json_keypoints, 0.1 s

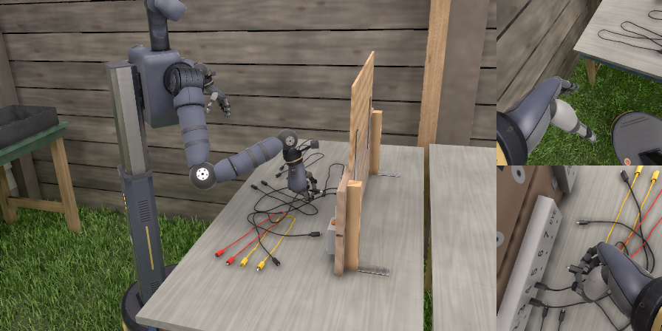R 411 -510 92, 69 9 -72, -58 -53 -62, 2, tips 18 34 106, 19 58 107, 7 45 62, -10 43 56, -22 42 51. L 390 331 192, -27 -33 -90, -95 -9 31, 96, tips 15 12 123, 21 -106 124, 4 -106 125, -13 -107 122, -28 -104 102. Base. Camera -420 -1781 828, 38 84 -38, 90 -43 -5
{"right": {"points": [328.7, -521.2, 178.7, 417.5, -504.1, 99.0, 404.8, -515.7, 85.4], "thumb": [17.8, 34.4, 106.1], "index": [18.5, 57.7, 106.7], "middle": [6.5, 44.9, 62.3], "ring": [-10.2, 43.1, 55.9], "little": [-22.1, 41.9, 50.6]}, "left": {"points": [421.7, 370.6, 300.3, 334.7, 325.6, 209.9, 444.5, 335.5, 173.7], "thumb": [15.0, 12.0, 123.1], "index": [21.1, -105.7, 124.2], "middle": [4.0, -106.2, 125.3], "ring": [-12.5, -106.9, 121.5], "little": [-28.2, -104.4, 102.2]}, "base": [0.0, 0.0, 0.000]}

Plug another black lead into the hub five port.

{"right": {"points": [368.5, -515.0, 156.5, 454.4, -499.8, 73.6, 442.9, -511.2, 62.0], "thumb": [19.8, 50.4, 97.1], "index": [21.5, 44.7, 99.7], "middle": [6.5, 44.9, 61.9], "ring": [-10.6, 43.5, 56.0], "little": [-21.4, 41.1, 50.1]}, "left": {"points": [422.0, 370.6, 300.5, 335.0, 325.5, 210.1, 444.8, 335.4, 173.9]}, "base": [-0.3, 0.0, 0.000]}
